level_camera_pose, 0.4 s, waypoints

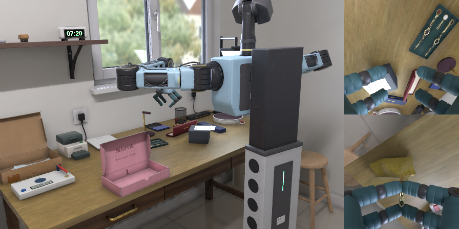R 598 478 1855, -4 99 15, -98 0 -21, 0, tips 19 -6 109, 19 7 109, -19 7 109, -19 -7 109. L -32 343 1533, 3 97 22, -87 -8 49, 36, tips 19 26 111, 19 -26 111, -19 -26 111, -19 26 111. Base. Camera 584, -1 25 97, 100 3 0
R649620714496599515402500479000t500500500i500500500m500500500r500500500 L492586633503597522413492549036t500500500i500500500m500500500r500500500 B500500500

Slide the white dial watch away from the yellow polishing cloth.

R644624715497598518401500483000t500502499i500497498m500497498r500503498
